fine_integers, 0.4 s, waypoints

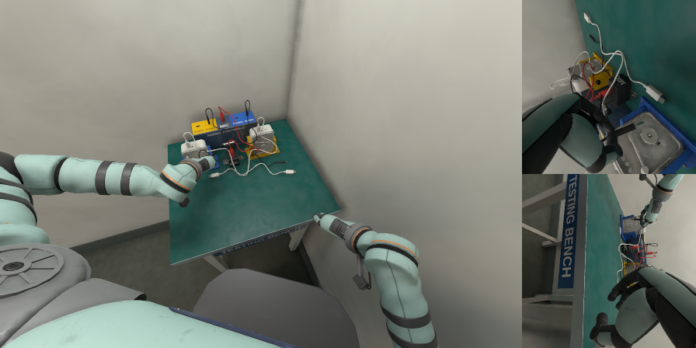R 353 -109 861, 49 -13 -86, 36 93 7, 12, tips 15 22 91, 15 57 92, 5 36 62. L 457 318 904, 54 65 -53, -70 70 13, 0, tips 14 -31 90, 16 -45 93, 6 -38 53. Base. Head 14 49. Camera 120 20 1380, 56 16 -81, 24 -97 -2
35327,-10916,86108,5046,25587,-385,1169,1471,2223,9097,1454,5664,9178,547,3640,6235,45684,31813,90367,-7689,20526,5994,0,1435,-3147,9021,1557,-4475,9255,569,-3767,5291,0,0,0,2388,8498

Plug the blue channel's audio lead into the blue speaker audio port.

35331,-10905,86113,5047,25585,-376,1166,1472,2203,9098,1458,5632,9172,471,3654,6263,45364,31969,94152,-10628,18647,7087,0,1736,-4801,7971,1959,-2826,7905,569,-3721,5308,3,-12,-5,2379,8495
